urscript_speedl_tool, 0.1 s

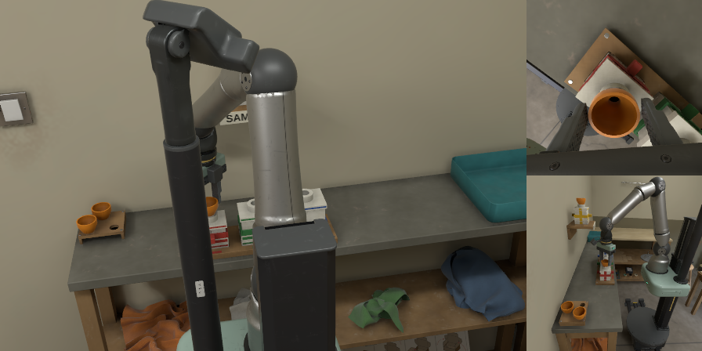R -181 810 1320, -1 100 0, 59 0 81, 59. Base. Camera 936, -3 49 87, 100 6 0

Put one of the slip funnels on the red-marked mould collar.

speedl(in_tool([0.000, 0.000, 0.000, 0.00, 0.00, 0.00]), a=5)
rq_move(94)
set_base([0.000, 0.000, 0.00])
